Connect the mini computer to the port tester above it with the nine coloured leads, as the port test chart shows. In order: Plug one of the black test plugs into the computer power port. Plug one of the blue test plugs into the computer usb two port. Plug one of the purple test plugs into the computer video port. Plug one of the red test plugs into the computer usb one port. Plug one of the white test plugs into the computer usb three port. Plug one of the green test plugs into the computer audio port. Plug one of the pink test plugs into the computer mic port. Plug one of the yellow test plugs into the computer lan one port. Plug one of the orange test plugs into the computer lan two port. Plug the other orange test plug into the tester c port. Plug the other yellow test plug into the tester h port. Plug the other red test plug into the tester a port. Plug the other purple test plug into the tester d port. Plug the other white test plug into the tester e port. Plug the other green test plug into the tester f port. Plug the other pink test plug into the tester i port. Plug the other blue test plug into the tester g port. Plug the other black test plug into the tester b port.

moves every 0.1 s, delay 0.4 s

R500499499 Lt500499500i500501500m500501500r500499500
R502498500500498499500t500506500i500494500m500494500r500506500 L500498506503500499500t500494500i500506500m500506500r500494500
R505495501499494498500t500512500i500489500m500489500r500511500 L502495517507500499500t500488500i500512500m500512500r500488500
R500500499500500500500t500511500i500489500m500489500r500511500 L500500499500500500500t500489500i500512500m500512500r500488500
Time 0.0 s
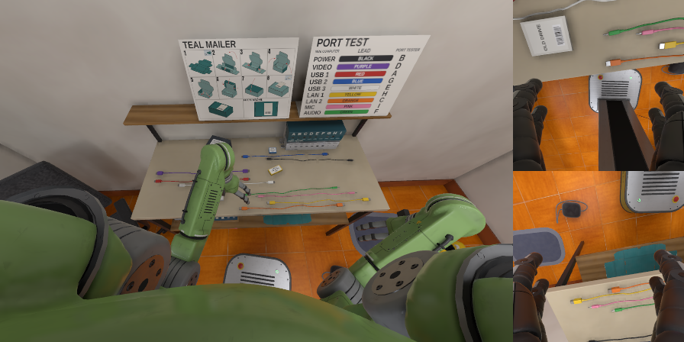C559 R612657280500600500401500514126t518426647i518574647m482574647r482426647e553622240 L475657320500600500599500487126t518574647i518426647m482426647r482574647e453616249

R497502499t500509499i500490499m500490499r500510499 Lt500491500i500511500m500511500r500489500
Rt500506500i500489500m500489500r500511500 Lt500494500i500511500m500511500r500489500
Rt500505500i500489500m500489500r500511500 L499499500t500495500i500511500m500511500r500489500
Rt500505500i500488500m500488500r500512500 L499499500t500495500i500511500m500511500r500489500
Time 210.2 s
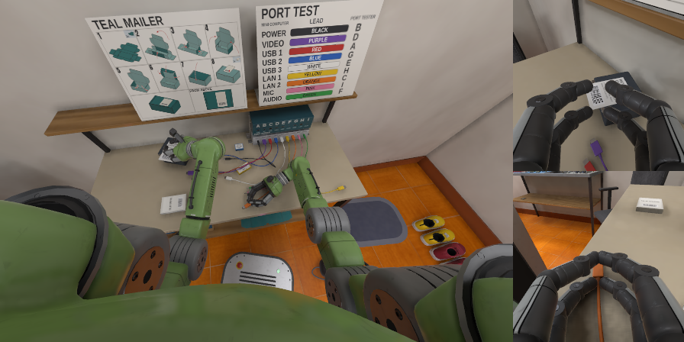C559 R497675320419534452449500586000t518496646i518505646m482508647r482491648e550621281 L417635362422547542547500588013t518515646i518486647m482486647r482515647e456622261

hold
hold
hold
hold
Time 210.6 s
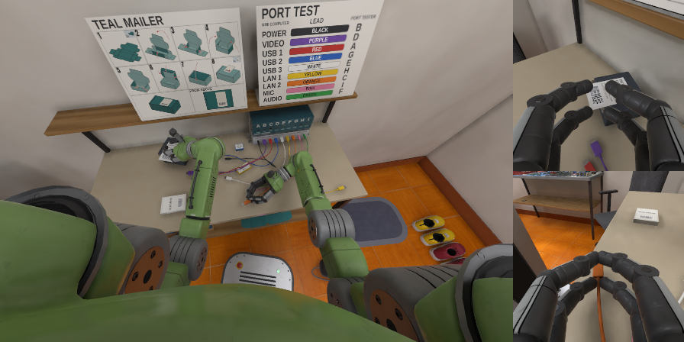C559 R497665321419535453449500586000t518496646i518505646m482508647r482491648e551617278 L417635362422547542547500588013t518515646i518486647m482486647r482515647e456622261

R496490505500504500500
R492480511500509500500
R488472517500513500500
R485467521500516500500
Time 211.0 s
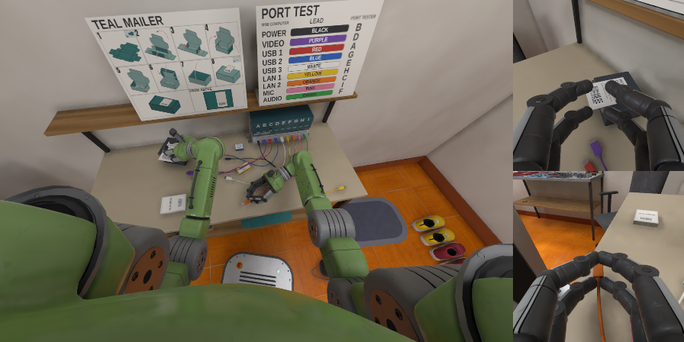C559 R497665320419534452449500586000t518496646i518505646m482508647r482491648e551616278 L417635362422547542547500588013t518515646i518486647m482486647r482515647e456622261

R485465523500517500500
R486466524500518501500
R489468525500518501500
R491471525500518500500
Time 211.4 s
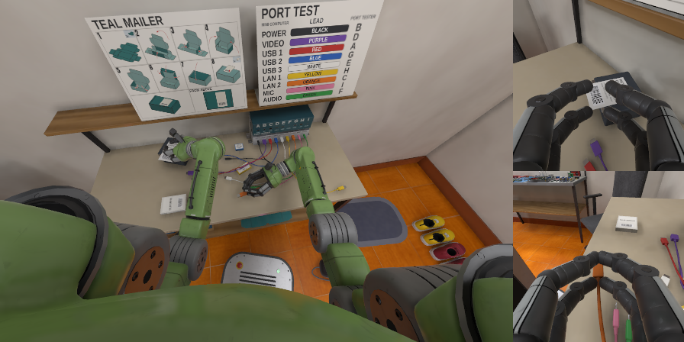C559 R492655327413535465463500593000t518496646i518505646m482508647r482491648e551615275 L417635362422547542547500588013t518515646i518486647m482486647r482515647e456622261

R494474526501519500500
R496477526501519501500
R499480525500518501500
R501482525500518500500
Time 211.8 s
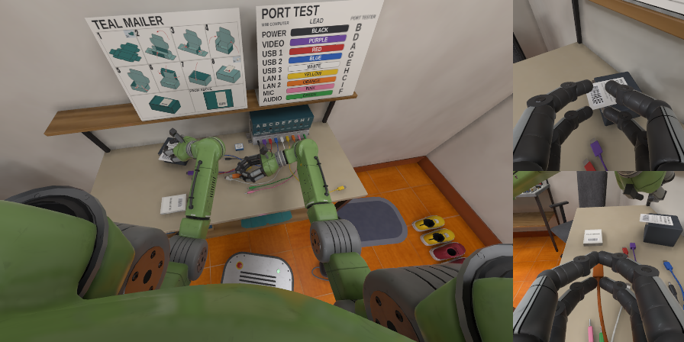C559 R487643337407535486485501599000t518496646i518505646m482508647r482491648e550614270 L417635362422547542547500588013t518515646i518486647m482486647r482515647e456622261

R503484525501519500500
R505488524501519500500
R508490523500519500500
R511492522500518500500
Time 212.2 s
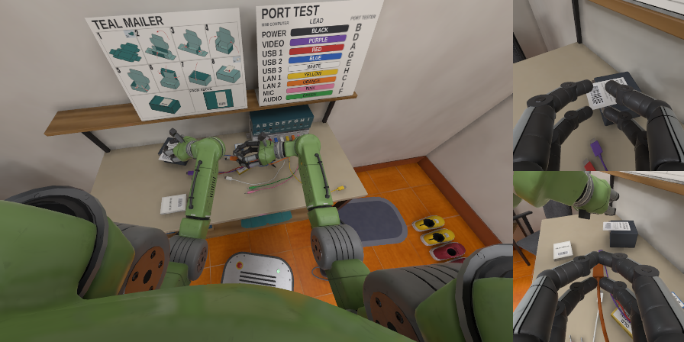C559 R485631352407535514516501599000t518496646i518505646m482508647r482491648e550613266 L417635362422547542547500588013t518515646i518486647m482486647r482515647e456622261

R513495521501518500500
R514498521501519500500
R516500519500519500500
R519502517500519500500
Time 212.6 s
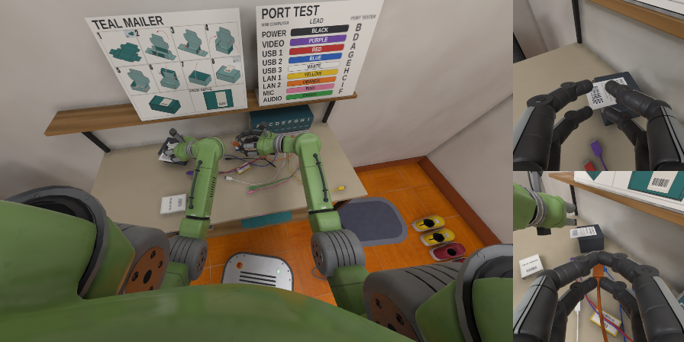C559 R488626364415535539542500591000t518496646i518505646m482508647r482491648e550613263 L417635362422547542547500588013t518515646i518486647m482486647r482515647e456622261

R521505516500519500500
R522507514500518499500
R524510512500518499500
R525513511501519500500
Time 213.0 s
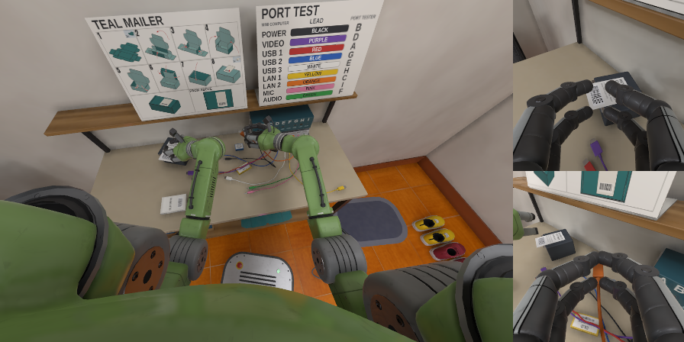C559 R495625373429534561565500576000t518496646i518505646m482508647r482491648e550613260 L417635362422547542547500588013t518515646i518486647m482486647r482515647e456622261

R527517509500519500500
R528520506500519499500
R529521504500518499500
R527522503500517500500
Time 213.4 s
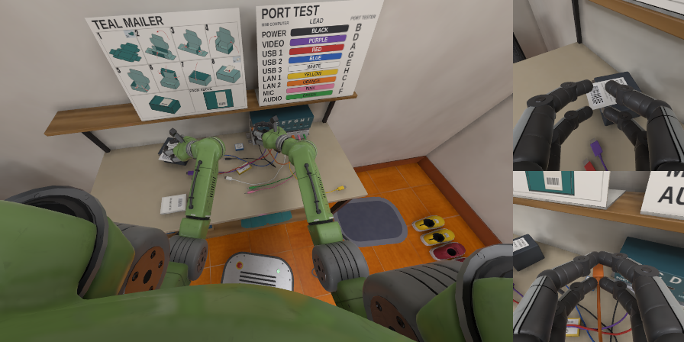C559 R504627380445535576581500559000t518496646i518505646m482508647r482491648e550614256 L417635362422547542547500588013t518515646i518486647m482486647r482515647e456622261

R522525505500514500500
R515527508500510499500
R508526509500506499500
R503522507500503500500
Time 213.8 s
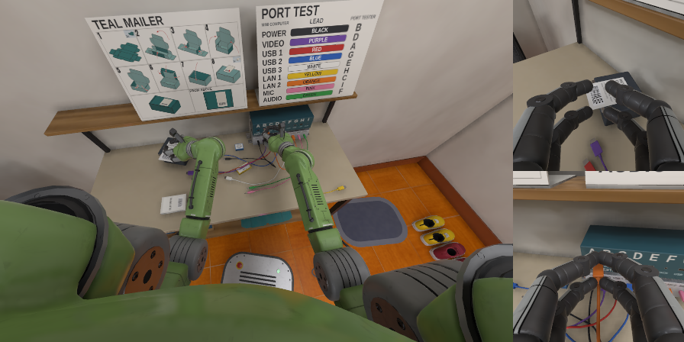C559 R518636384470534589595500532000t518496646i518505646m482508647r482491648e550614252 L417635362422547542547500588013t518515646i518486647m482486647r482515647e456622261

R501512503
R501503500
hold
hold
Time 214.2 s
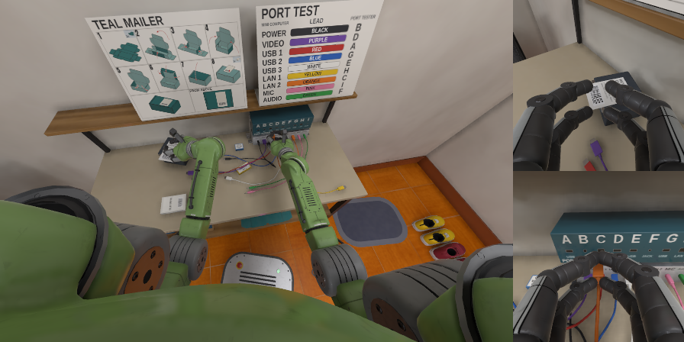C559 R523647388482534592598500520000t518496646i518505646m482508647r482491648e550616254 L417635362422547542547500588013t518515646i518486647m482486647r482515647e456622261

hold
hold
R501500499
hold
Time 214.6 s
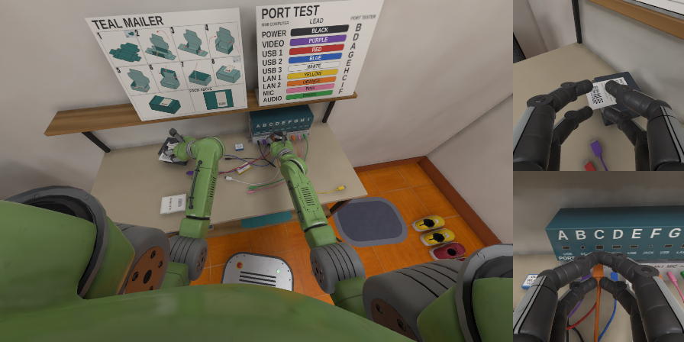C559 R524649389482534592598500519000t518496646i518505646m482508647r482491648e549617256 L417635362422547542547500588013t518515646i518486647m482486647r482515647e456622261

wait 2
R499500507499500500500
R498501514
R498500515499500499500
R498499512
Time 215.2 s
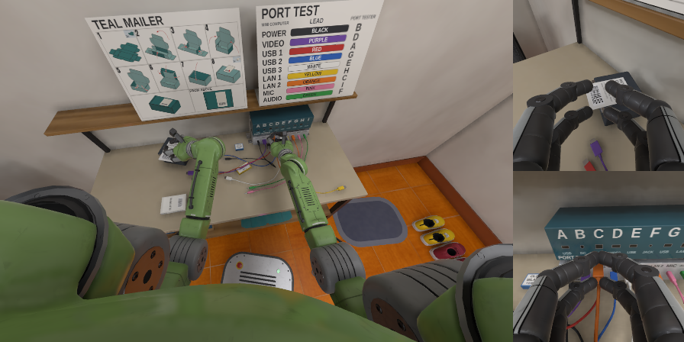C559 R524649388482534592598500519000t518496646i518505646m482508647r482491648e549617255 L417635362422547542547500588013t518515646i518486647m482486647r482515647e456622261

R498498508
R499498505
R500499503
R501499502
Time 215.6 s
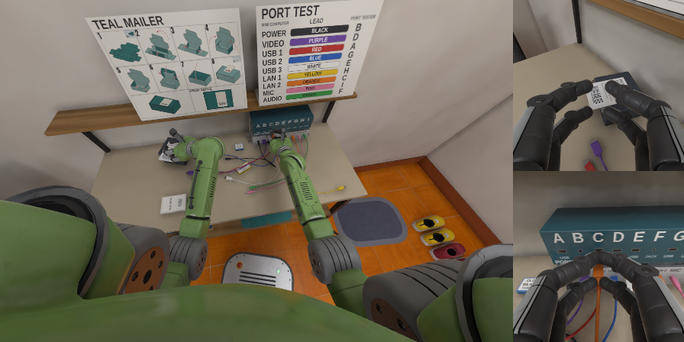C559 R523649393482535592598500519000t518496646i518505646m482508647r482491648e548616261 L417635362422547542547500588013t518515646i518486647m482486647r482515647e456622261

R502499501
R503500501
R502499501
R500499502
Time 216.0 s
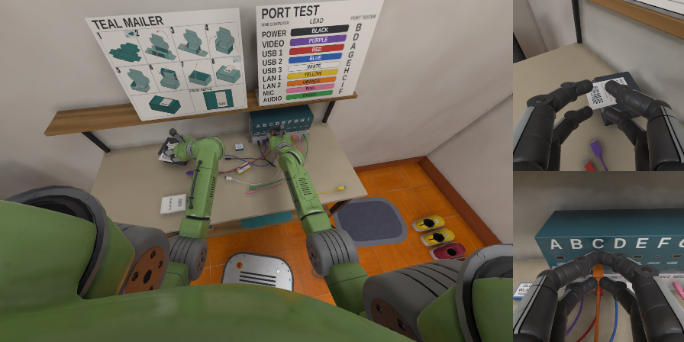C559 R523649397482536592598500519000t518496646i518505646m482508647r482491648e548616264 L417635362422547542547500588013t518515646i518486647m482486647r482515647e456622261

R499499504
R499499506
R499498507
R499499507
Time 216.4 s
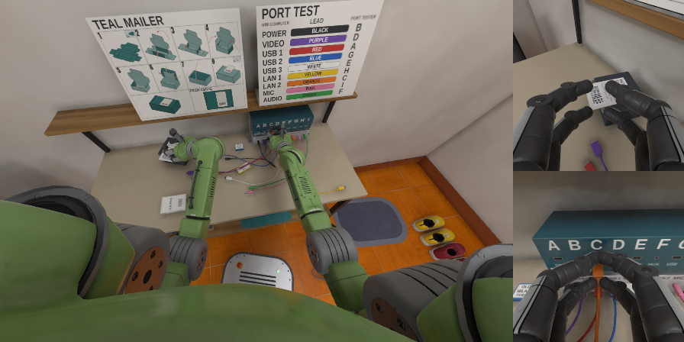C559 R523649397482536592598500519000t518496646i518505646m482508647r482491648e548616265 L417635362422547542547500588013t518515646i518486647m482486647r482515647e456622261

R498498509
R498498511
hold
Rm500457467
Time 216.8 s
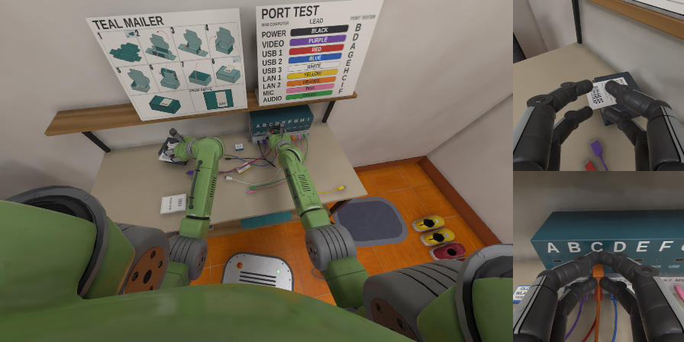C558 R522649399482536591598500519000t518496646i518505646m482508647r482491647e547616267 L417635362422547542547500588013t518515646i518486647m482486647r482515647e456622262

R500499503
R501499500
hold
R500500500
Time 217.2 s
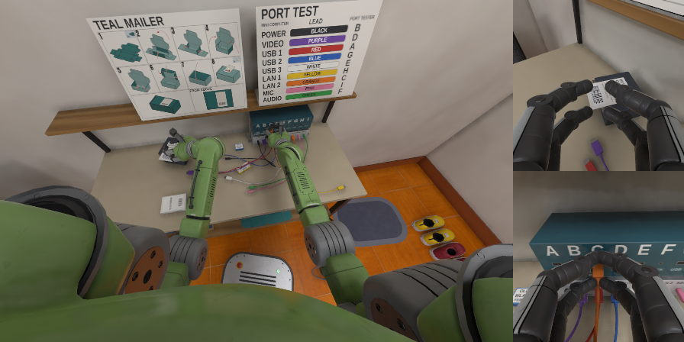C558 R522649401482537591598500519000t518496646i518505646m482508647r482490647e547615270 L417635363422547542547500588013t518515646i518486647m482486647r482515647e456622262

hold
hold
R500499499500500500500
hold
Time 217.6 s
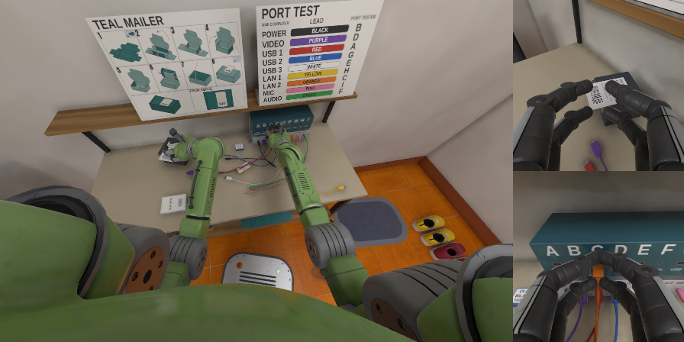C559 R522649400482536591598500519000t518496646i518505646m482508647r482491648e547615268 L417635362422547542547500588013t518515646i518486647m482486647r482515647e456622262

hold
hold
hold
Rt500522486i500466477m500463475r500537475
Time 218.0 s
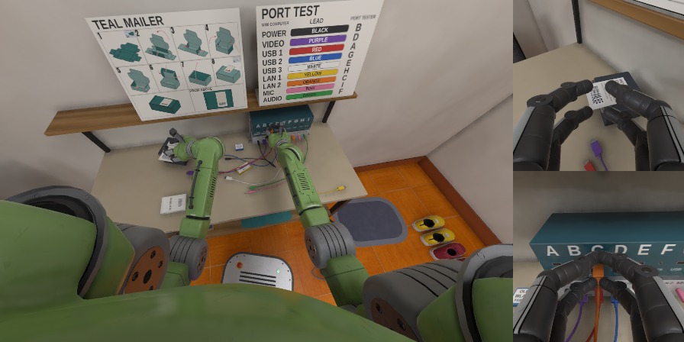C559 R522649400482536591598500519000t518496646i518505646m482508647r482491648e547615268 L417635362422547542547500588013t518515646i518486647m482486647r482515647e456622261

Rt500507495i500486491m500483490r500518490
Rt500493500i500505499m500502498r500499498
Rt500490501i500509500m500507499r500495499
R501500499i500509501m500508499r500494499
Rr500495500
Rm500502500r500498500
Rm500500501
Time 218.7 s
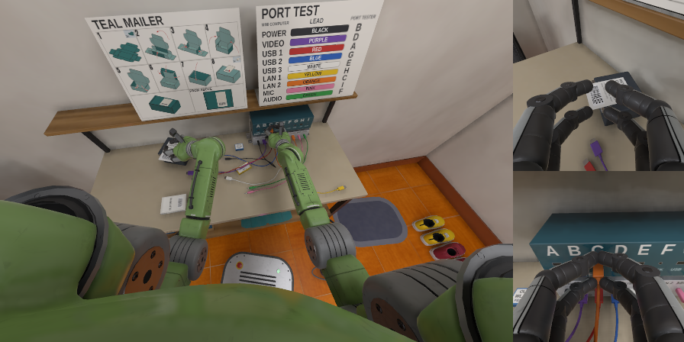C559 R522649400482536592598500519000t518493645i518506645m482508647r482490647e547615267 L417635362422547542547500588013t518515646i518486647m482486647r482515647e456622261

R500499499m500499501
hold
R501495495
R502489491
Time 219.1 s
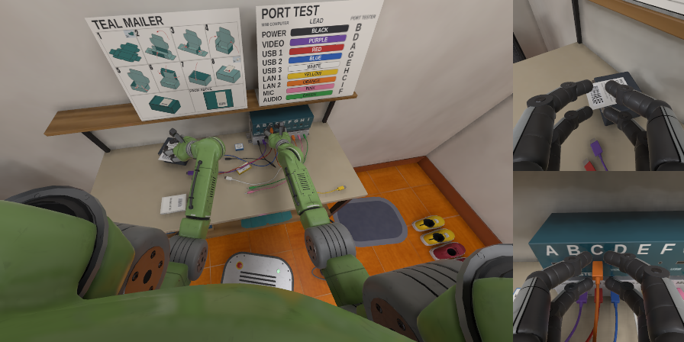C559 R522649400482536592598500519013t518485647i518514646m482515646r482485646e547616267 L417635362422547542547500588013t518515646i518486647m482486647r482515647e456622261

R503481484
R504474478
R504475478
R504482481e503503482 Le500499501
R505496484501500501500e503507484
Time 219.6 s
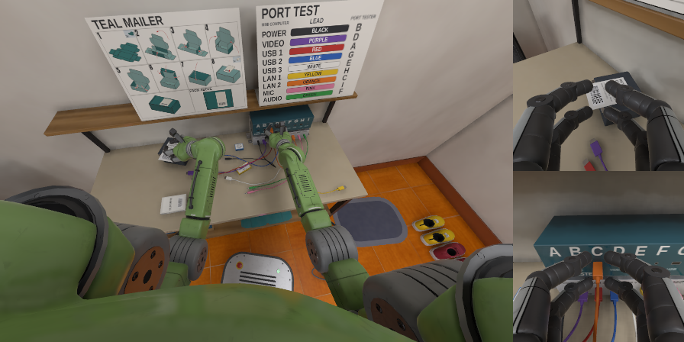C559 R523646397482536592598500519013t518485647i518514646m482515647r482485646e548615265 L417635362422547542547500588013t518515646i518486647m482486647r482515647e456622261

R505508485502500502500e503507484
R503512488505499502500
R502510491509499503500
R504504494514501504500
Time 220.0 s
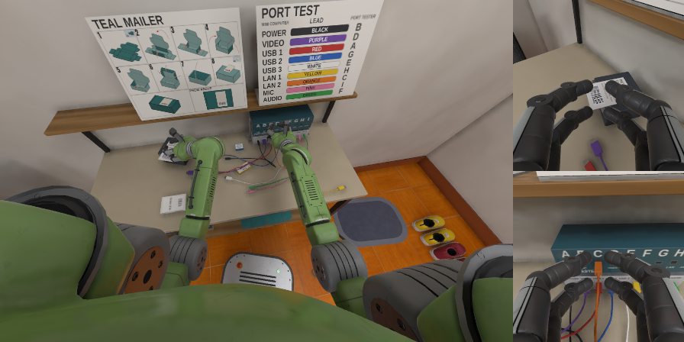C559 R524637389482536592598500519013t518485647i518514646m482515647r482485646e549614257 L417635362422547542547500588013t518515646i518486647m482486647r482515647e456622262

R507498496517503504500
R511492497516504504500e501501495 Le500501500
R514486497515506503500
R519482496514508503500
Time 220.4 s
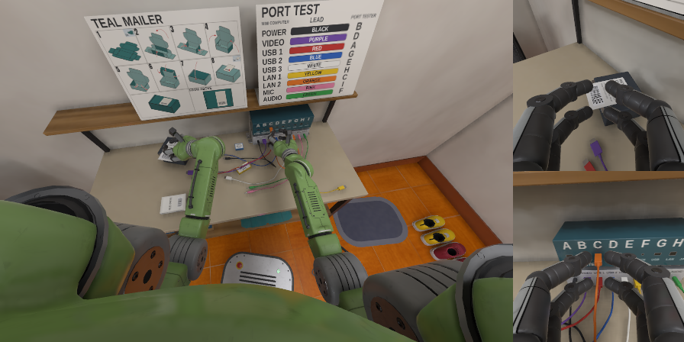C559 R526641384480526595598502520013t518485647i518514646m482515647r482485646e551617250 L417635362422547542547500588013t518515646i518486647m482486647r482515647e456622261

R525478495514511503500
R529476494514514503500e500497498
R531478492512515503500e500503497
R532482490510516503500e500503497
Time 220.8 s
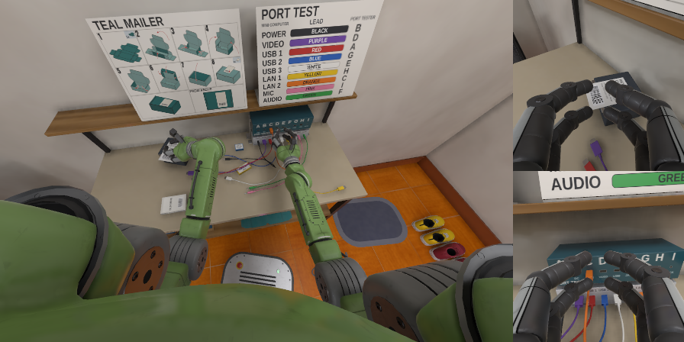C559 R530638384485505599599503515013t518485647i518514646m482515647r482485646e551619247 L417636362422547542547500588013t518515646i518486647m482486647r482515647e456623261

R534486488508518503500e500503496 Le500499501
R536492486505519503500e500502497
R536496484503519504500e500503497 Le500498500
R535498483502519504500e500500499
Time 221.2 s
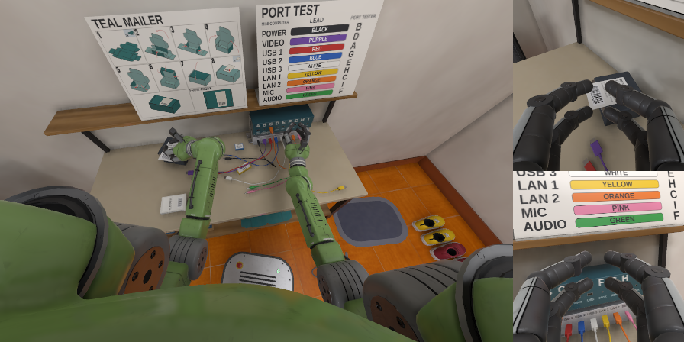C559 R545626381507484598600507494013t518485647i518514646m482515647r482485646e551616246 L417635362422547542547500588013t518515646i518486647m482486647r482515647e456622262

R534501482500519504500e500499500
R533504481499519504500e500501499
R530508480497519505500e500501500
R527510479495518506500e500500499
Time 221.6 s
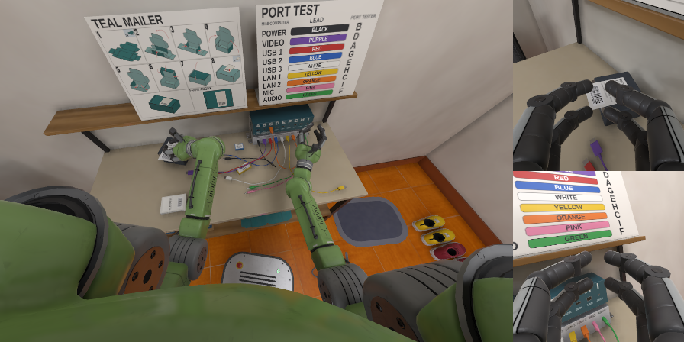C559 R561623374534479591594513468013t518485647i518514646m482515647r482485646e552617244 L417635362422547542547500588013t518515646i518486647m482486647r482515647e456622262

R524513478493517507500e500501498
R521517477492516507500e500500499
R517519477491515507500e500502499 Le500498500
R515521477489514508500e500502499
